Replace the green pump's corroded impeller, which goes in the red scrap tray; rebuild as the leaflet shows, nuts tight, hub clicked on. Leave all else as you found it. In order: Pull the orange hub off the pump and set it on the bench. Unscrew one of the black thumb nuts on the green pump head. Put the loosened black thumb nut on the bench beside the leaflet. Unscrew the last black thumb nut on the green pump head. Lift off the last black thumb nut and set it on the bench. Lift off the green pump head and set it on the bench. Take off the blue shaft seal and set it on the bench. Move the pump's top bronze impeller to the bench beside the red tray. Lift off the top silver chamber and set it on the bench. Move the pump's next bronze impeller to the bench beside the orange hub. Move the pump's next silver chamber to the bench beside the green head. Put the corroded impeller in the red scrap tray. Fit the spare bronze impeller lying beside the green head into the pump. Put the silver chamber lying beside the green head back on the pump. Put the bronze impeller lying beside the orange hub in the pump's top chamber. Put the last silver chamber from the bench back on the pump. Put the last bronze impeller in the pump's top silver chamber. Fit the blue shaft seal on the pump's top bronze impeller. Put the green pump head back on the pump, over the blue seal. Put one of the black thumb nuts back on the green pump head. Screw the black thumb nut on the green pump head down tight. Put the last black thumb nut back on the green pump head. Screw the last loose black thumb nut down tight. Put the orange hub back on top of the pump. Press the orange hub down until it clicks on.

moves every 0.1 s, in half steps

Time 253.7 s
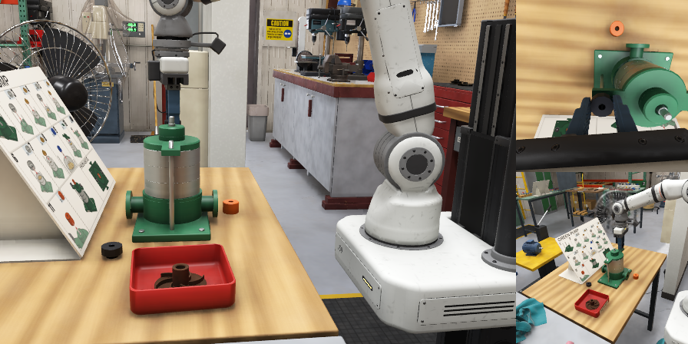C514 R460542481500600500528500404030e555456483

hold
R502504500500500500510
R502500500500494500508
R502500500500456500500
R502500500500412500500
R502500500500386500500
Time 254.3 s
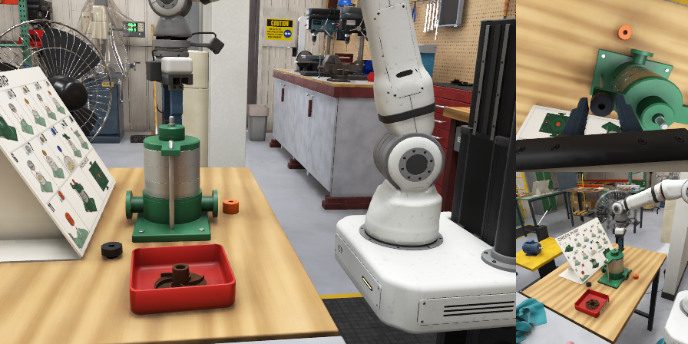C514 R459542481501600500554500416038e555456483

R502500500500382500500
R502500502500380500500
R504500502500380500500
R504500502500380500500
R502500500500382500500
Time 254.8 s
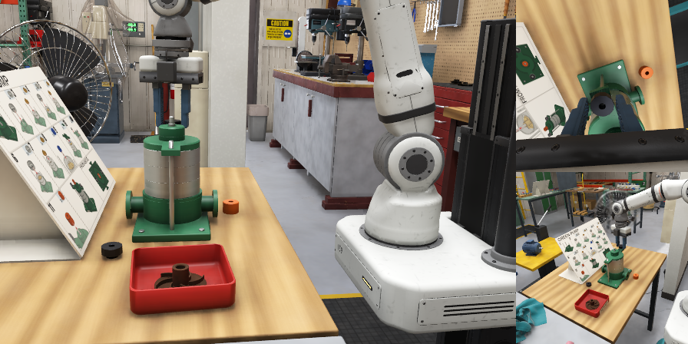C514 R459542481500600500600500502038e555456483

R502500500500382500500
R502502502500380500500
R504502502500380500500
R504500502500380500500
R502500500500380500500
